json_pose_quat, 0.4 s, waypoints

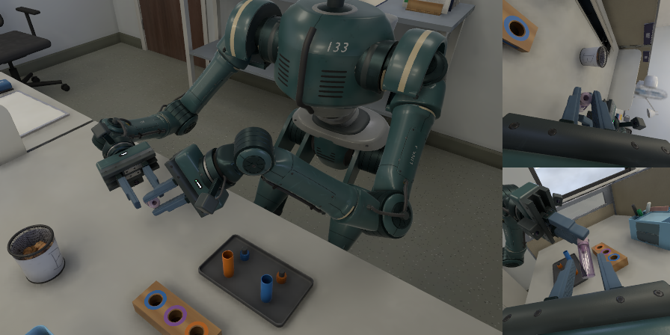R 555 -92 890, 32 94 -13, 93 -33 -12, 36. L 574 -42 914, 49 -68 -55, 6 -60 80, 18. Base. Camera 866 394 1377, -63 -48 -61, -60 80 0
{"right": {"position": [0.555, -0.092, 0.890], "rotation": [0.417, -0.636, -0.398, -0.512], "gripper": 0.036}, "left": {"position": [0.574, -0.042, 0.914], "rotation": [0.426, 0.868, 0.139, 0.213], "gripper": 0.018}, "base": [0.000, 0.000, 0.000]}

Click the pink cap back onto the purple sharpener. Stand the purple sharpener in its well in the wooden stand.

{"right": {"position": [0.545, -0.111, 0.891], "rotation": [0.412, -0.640, -0.400, -0.510]}, "left": {"position": [0.580, -0.023, 0.920], "rotation": [0.425, 0.869, 0.135, 0.216], "gripper": 0.000}}
